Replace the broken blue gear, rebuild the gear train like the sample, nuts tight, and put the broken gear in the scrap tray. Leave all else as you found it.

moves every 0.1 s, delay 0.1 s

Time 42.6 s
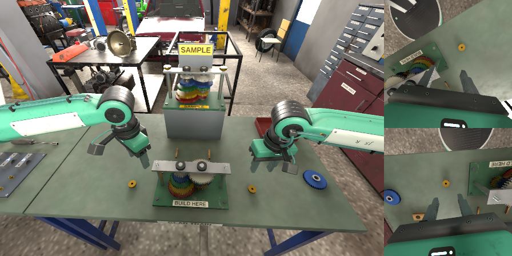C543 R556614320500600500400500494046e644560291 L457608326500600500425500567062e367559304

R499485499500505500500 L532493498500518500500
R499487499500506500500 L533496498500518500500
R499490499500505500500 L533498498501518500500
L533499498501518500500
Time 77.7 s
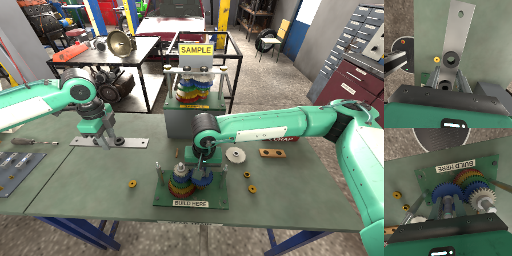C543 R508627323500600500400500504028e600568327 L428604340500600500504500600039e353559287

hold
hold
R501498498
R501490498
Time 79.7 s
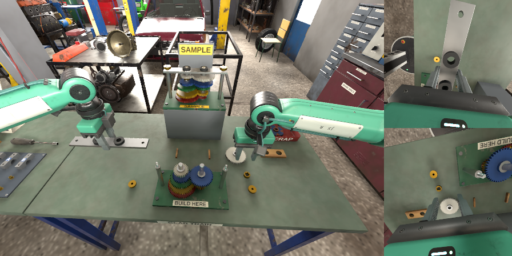C543 R548620333500600499400500504046e634563303 L427604340500600500504500600039e352559287

R521545504e509515487
R517542504
R513537503
R508530501
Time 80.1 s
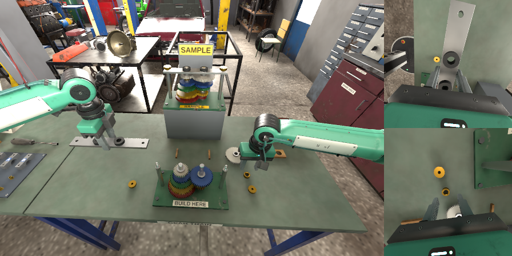C543 R556640335500600499400500504046e639570297 L427604340500600500504500600039e352559287

R504521500
R501511499
R500503499
hold
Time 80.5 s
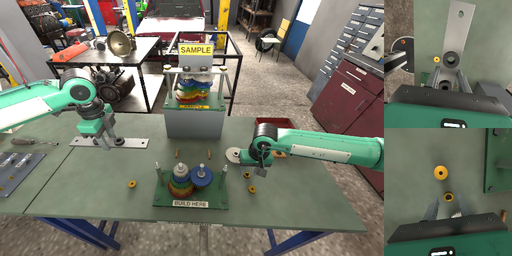C543 R558648335500600499400500504046e640574295 L427604340500600500504500600039e352559286

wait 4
R499499499
hold
hold
hold
R500504499
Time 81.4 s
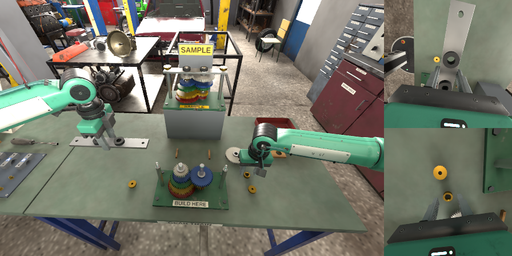C543 R557648335500600500400500504046e639574296 L428604340500600500504500600039e352559287

R500508499
R500509499
R500508499
R500505499
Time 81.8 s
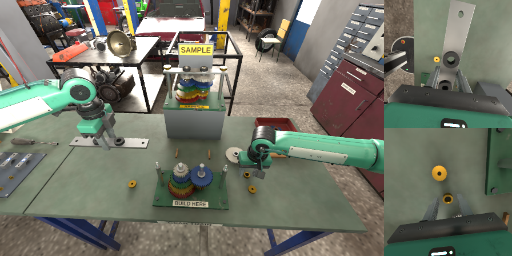C543 R557651336500600500400500504046e639576296 L428604340500600500504500600039e352559287

R501502499
hold
hold
R500499499500500500460
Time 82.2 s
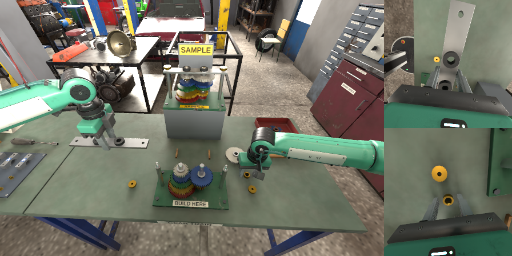C543 R557652336500600500400500504046e639576296 L428604340500600500504500600039e352559287

R500499499500500500460
R500499499500500500463
hold
R500497499
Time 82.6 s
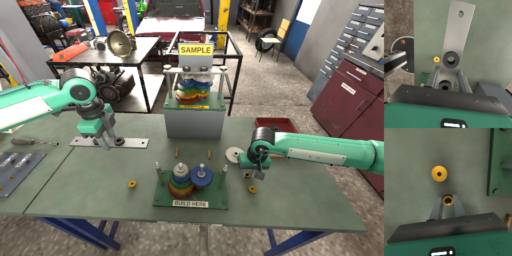C543 R557652335500600499400500504025e639576296 L428604340500600500504500600039e352559287

R499487499
R497476499
R493465497
R489459495e496484508
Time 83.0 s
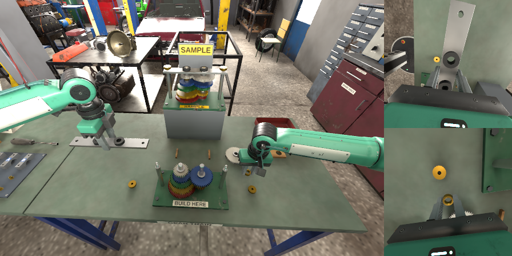C543 R556645335500600500400500504025e639574296 L427604340500600500504500600039e352559287

R484455494e493481512
R481454494
R479454494500500500500
R477455493
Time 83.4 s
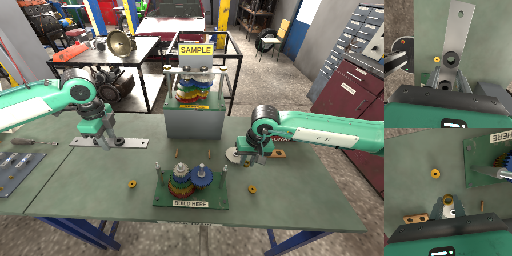C543 R549626334500600500400500504025e637567300 L428604340500600500504500600039e352559287

R473458491
R468462490
R462471489
R457479488e465486529
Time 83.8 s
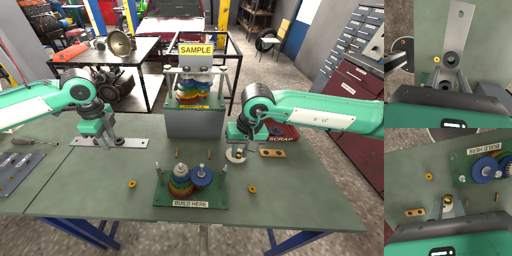C543 R537609330500600500400500504025e629560309 L428604340500600500504500600039e352559287

R454489487
R454496487
R458502488
R465506490
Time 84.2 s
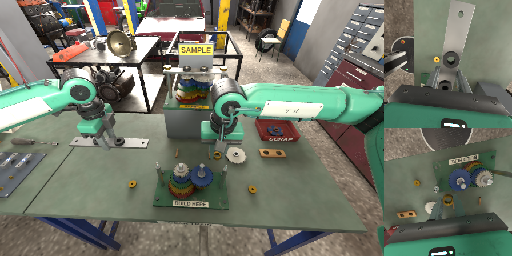C543 R517605325501600500400501504025e612556322 L428604340500600500504500600039e353559286

R477510492
R487512494
R495507497
hold
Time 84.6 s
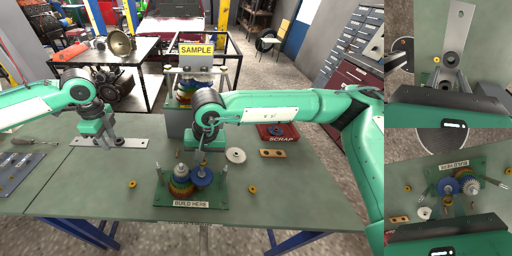C543 R508610323501600500400501504025e600558327 L428604340500600500504500600039e353559286

R501499499
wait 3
R502500499
hold
hold
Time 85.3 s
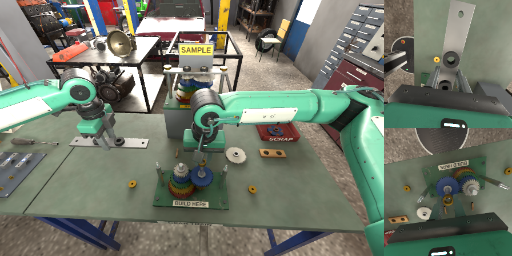C543 R507610323500600500400500504025e600558327 L428604340500600500504500600039e353559286

hold
R502502498
R502505498
R502506499
R501505499
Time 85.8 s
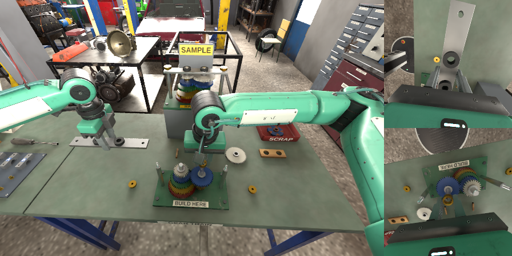C543 R508611323500600500400500504025e600559327 L428604340500600500504500600039e353559286

R501505499
R501504499
R502503499
hold
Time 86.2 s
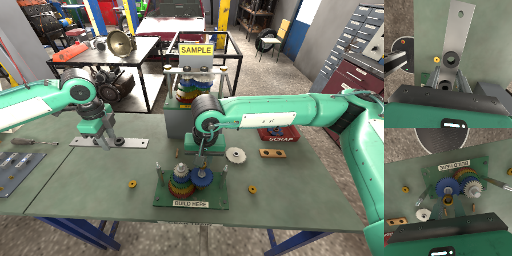C543 R508613323500600500400500504025e601561327 L428604340500600500504500600039e353559286

hold
R501508499
R501517499
R501522499
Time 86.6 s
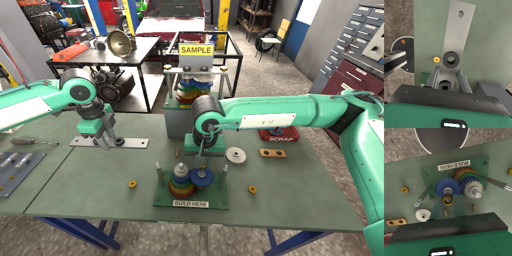C543 R508615323500600500400500504025e601562327 L428604340500600500504500600039e353559287

R501522499
R501517499
R501512499
R501506499
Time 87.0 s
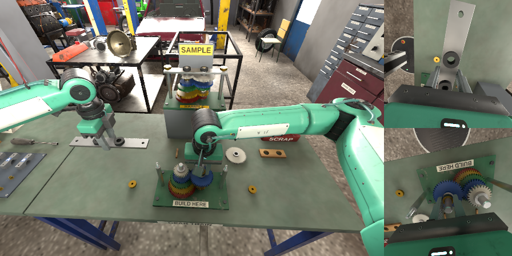C543 R508624322500600500400500504025e600567327 L428604340500600500504500600039e353559286

hold
hold
hold
R501502499500500500517
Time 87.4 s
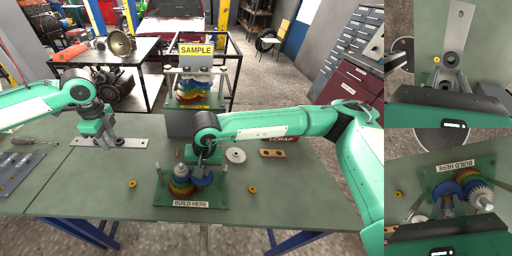C543 R508626323500600500400500504025e600568327 L428604340500600500504500600039e353559287

hold
R501500499
hold
R501494499
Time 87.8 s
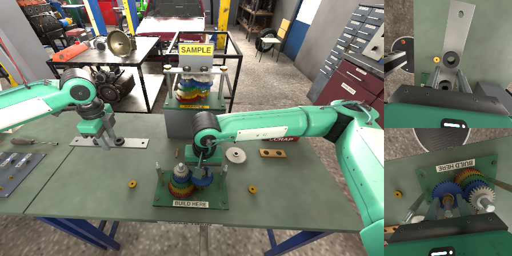C543 R508626322500600500400500504042e600568327 L428604340500600500504500600039e353559286

R501488499e502492500
R501481499e501487501
R501475498
R501472498
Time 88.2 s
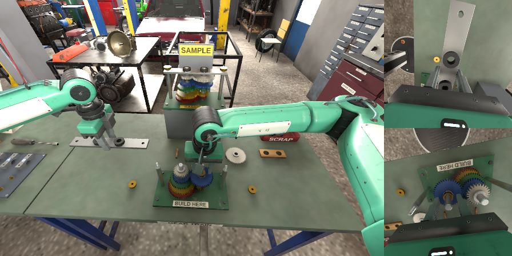C543 R508620323500600500400500504042e600564327 L428604340500600500504500600039e353558287

R501470499
R507473503
R516476512
R526483522
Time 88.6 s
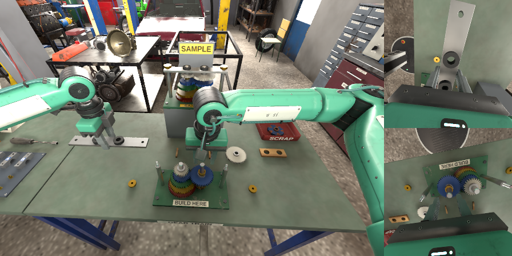C543 R510607324500600500400500504042e602557327 L428603340500600500504500600039e353559287

R534493529
R538504533500500500504
R538514533e529506483
R535523530
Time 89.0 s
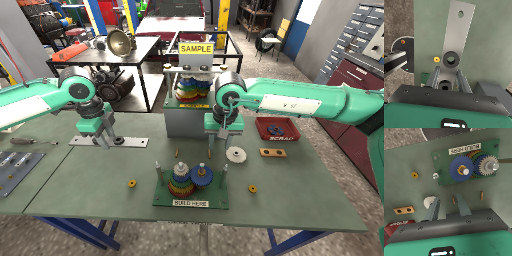C543 R524606337500600500400500504042e613557320 L428603340500600500504500600039e353559287

R532529527
R530533525
R528535525
R527537523
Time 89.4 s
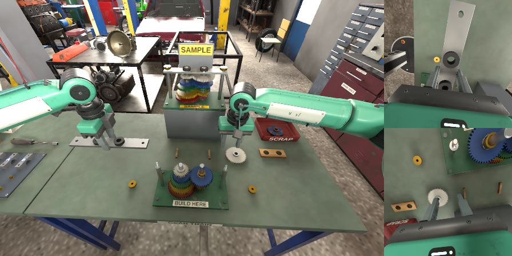C543 R537621350500600499400500504046e623563314 L428604340500600500504500600039e352559286

R526537522
R524535521
R520533518
R515529512
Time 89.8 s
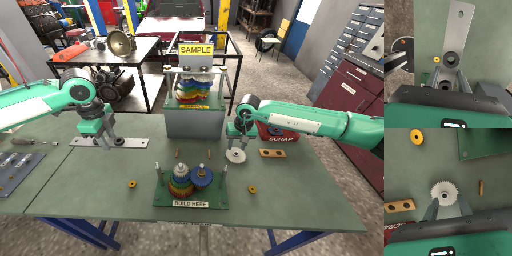C543 R548637359500600499400500504046e626570310 L428604340500600500504500600039e352559286

R508524506
R503516502
R501507499
hold
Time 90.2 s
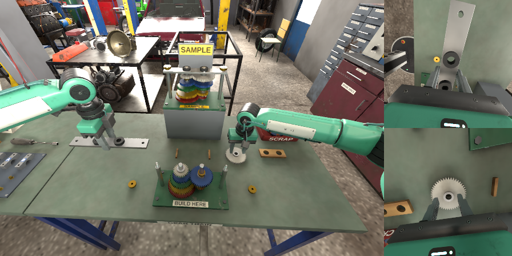C543 R551646362500600500400500504046e626575309 L428604340500600500504500600039e352559286

hold
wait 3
R499498500
hold
hold
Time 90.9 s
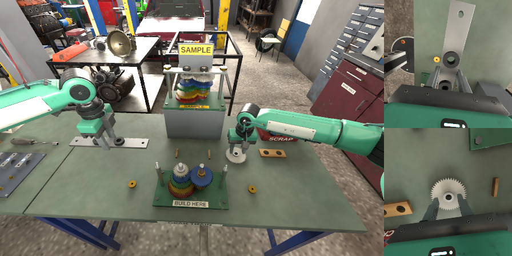C543 R551646362500600500400500504046e626575309 L428604340500600500504500600039e352559286

hold
R500504498
R500508497
R500508498
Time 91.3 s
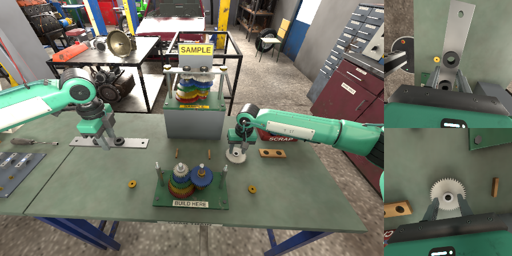C543 R551647362500600500400500504046e626575309 L428604340500600500504500600039e352559286

R500506499
R500504499
R500502499
hold
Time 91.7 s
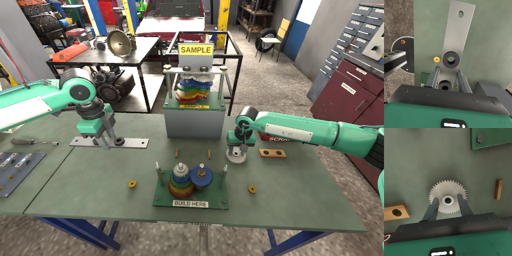C543 R551650362500600500400500504046e626576309 L428604340500600500504500600039e352559286

hold
R500499499500500500460
R500499499500500500460
R500499499500500500467
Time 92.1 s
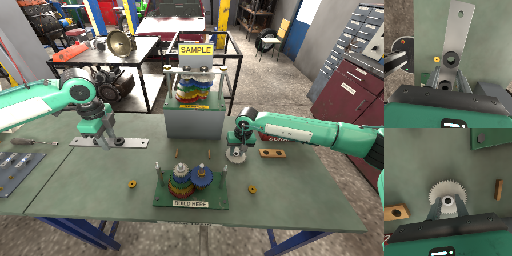C543 R551650362500600500400500504028e626577310 L428604340500600500504500600039e352559286

hold
R500497499
R500487498
R498474496e500488502
R492462491e500482503
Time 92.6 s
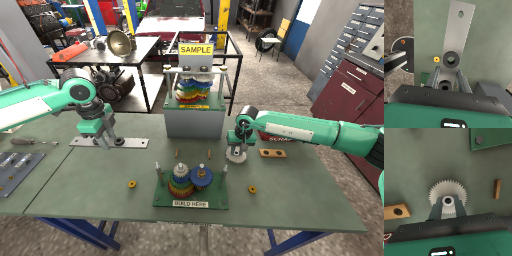C543 R551647361500600500400500504028e626576309 L427604340500600499504501600039e352559286

R486455486
R481454482
R478456480
R477457479
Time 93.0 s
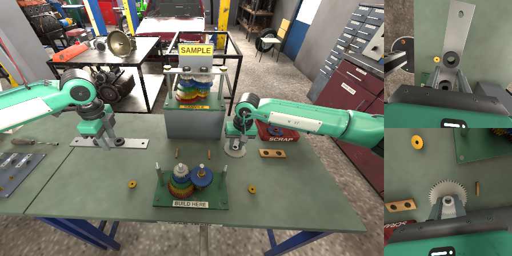C543 R544630355500600500400500504028e626569311 L428604340500600500504500600039e352559286

R477456478
R475457476
R473460474
R470467472e480483514
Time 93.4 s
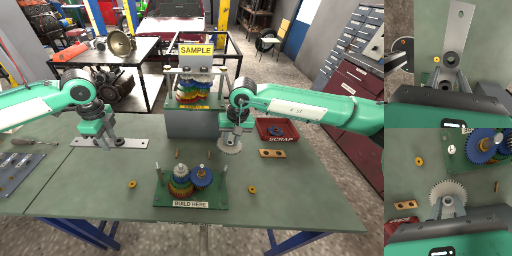C543 R533612346500600500400500504028e622562314 L428604340500600500504500600039e352559286

R467473469e478485515
R465482467e475489516
R464491466e471494517
R467498469e471498516
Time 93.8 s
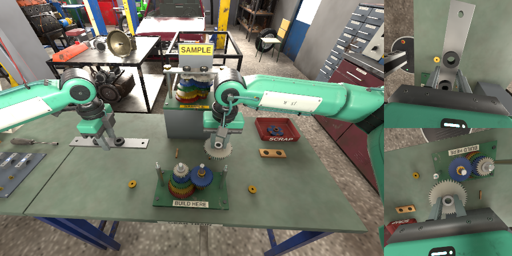C543 R519603333501600500400501504028e613555321 L428604340500600500504500600039e353559286

R472504473e475501513
R481509481500500501500
R489510488
R496505494
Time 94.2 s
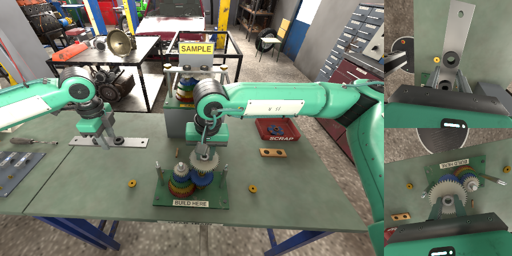C543 R508605323500600500400500504028e602554326 L428603340500600500504500600039e353559286

hold
R501498499
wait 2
R501500499
R502503498
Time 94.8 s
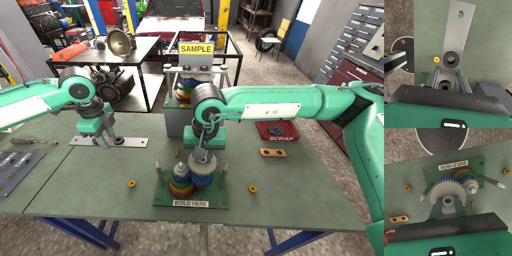C543 R507606323500600500400500504028e600555327 L428603340500600500504500600039e353559286

R502505498
R501505498
R501504498
R501503499
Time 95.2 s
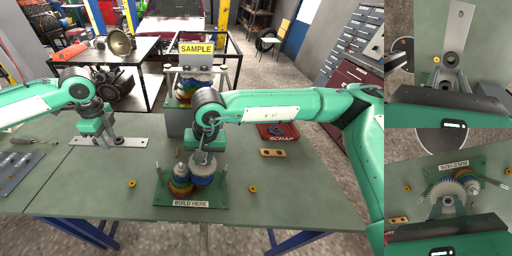C543 R508609322500600500400500504028e600557327 L428603340500600500504500600039e353559286

R501501499
hold
hold
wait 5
R501509499
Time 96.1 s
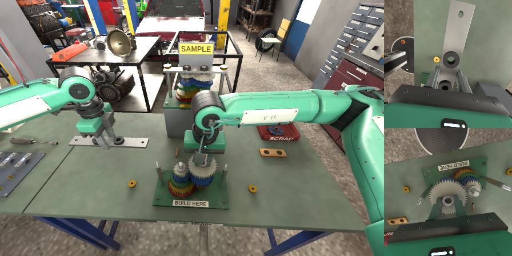C543 R508611322500600500400500504028e600558327 L428603340500600500504500600039e353559286

R501519499
R501520499
R501514499
R501507499
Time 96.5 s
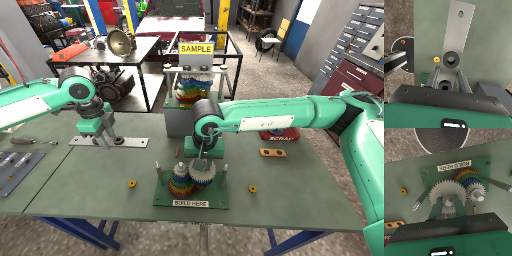C543 R508618322500600499400500504028e600562327 L428603340500600500504500600039e353559286

hold
hold
hold
R501501499500500500514
hold
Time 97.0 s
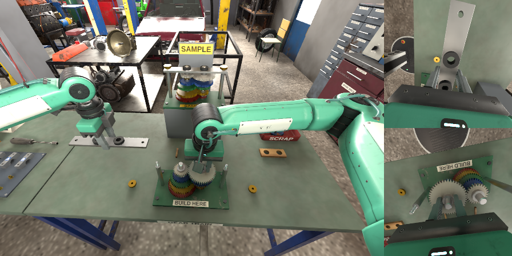C543 R508619322500600500400500504028e601563327 L428603340500600500504500600039e353559287

hold
hold
R501495499
R501487499
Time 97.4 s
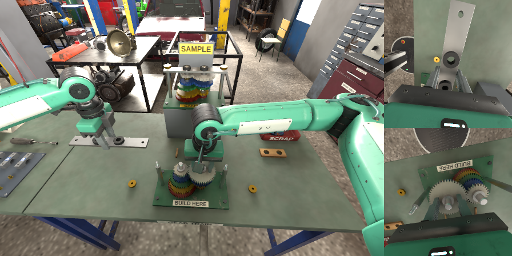C543 R508620322500600500400500504042e600563327 L428603340500600500504500600039e353559286

R501479498
R501473498
R509472498500498500500 L508498497
R522475498500495500500 L521498494
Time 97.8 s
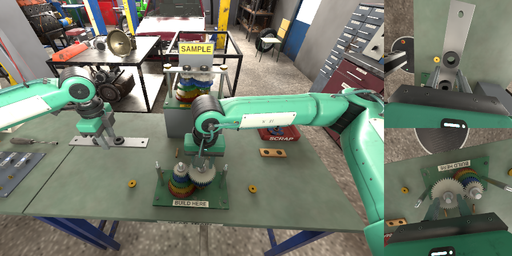C543 R508612322500600500400500504042e600559327 L428603340500600500504500600039e353559286

R536482497500493500500 L535498492
R548491497500492500500e544497475 L545498490
R553499496500492500504e548501469 L550498488
R553504496500493500500e549503464 L552498487
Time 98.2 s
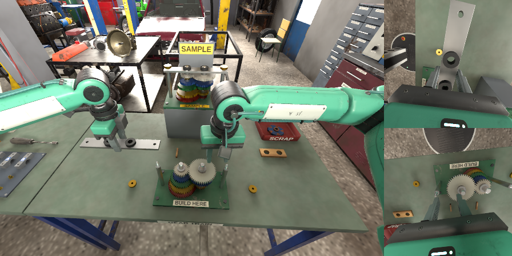C543 R522604322500600500400500495042e615555320 L441603337500600500504500600039e359559295

R549512496500493500500e544510463 L552499487
R545522496500492499500e538515464 L552499487
R539532497500492499500e531516466 L552498488
R531540498500492499500 L552499488500501500500
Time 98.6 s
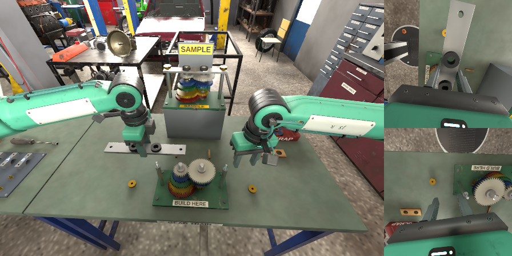C543 R543610320500600500401499483046e634559304 L463603332500600500504500600039e374558310

R524544498500492499500 L551499488
R519547498500493500500 L550500488e545496524
R516545498501493500500e509518484 L545502489
R513541498501492500500e505511489 L538506490
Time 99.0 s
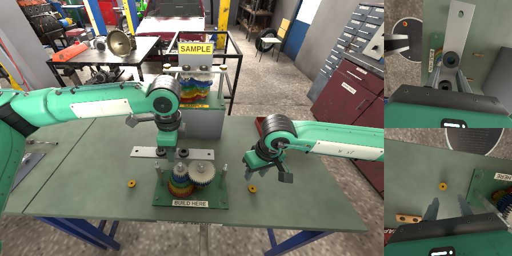C543 R554628320500600499404499472046e642567292 L486603327499600500504500600039e394556322

R508533499501493500500e503509493 L527511492
R503527499500496499500 L512515496
R500516500500498499500 L502511498
R499506499 L499505499
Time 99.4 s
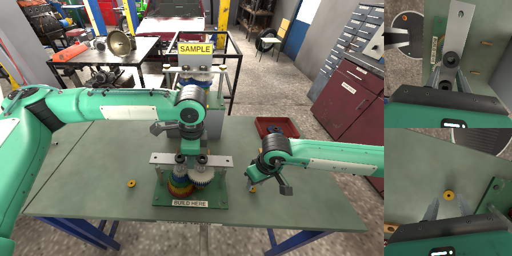C543 R558645319500600499407500462046e644573289 L498608324499600500504500600039e405558327

hold
hold
hold
hold
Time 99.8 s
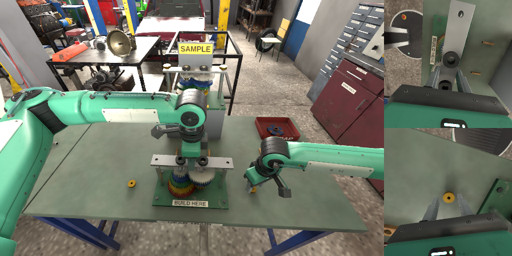C543 R558646319500600500408500462046e644573289 L498610324500600500504500600039e406559327

hold
R497499500 L497499499
R497499500 L496499499
hold
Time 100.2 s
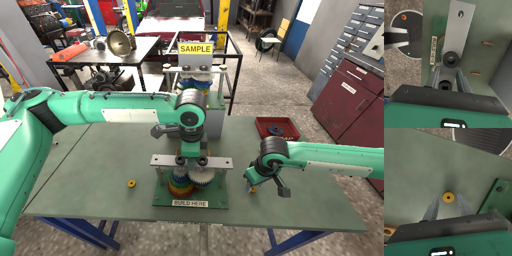C543 R558646319500600500408500462046e644574289 L498610324500600500504500600039e406559327

hold
hold
L499500498
L499501498
L499502498
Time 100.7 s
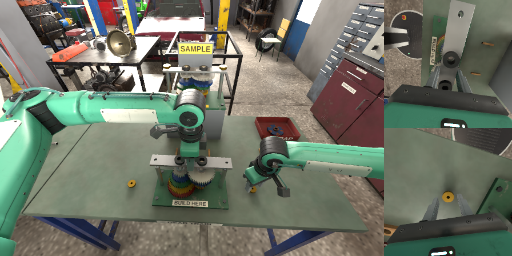C543 R558646320500600500408500462046e644574289 L497610324500600500505500600039e405559327

L499502499
L499502499
L499502499
L499502499
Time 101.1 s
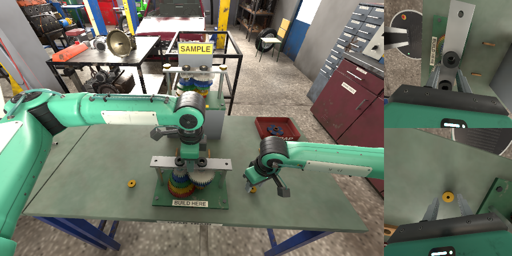C543 R558646319500600500408500462046e644574289 L497612324500600500504500600039e405560327

L499502499
L499502499
L499502499
hold
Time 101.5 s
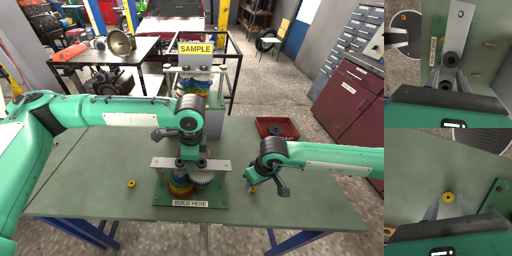C543 R558646319500600500408500462046e644574289 L497613324500600500505500600039e405561327

hold
hold
L499502499
L499505499
L499507499
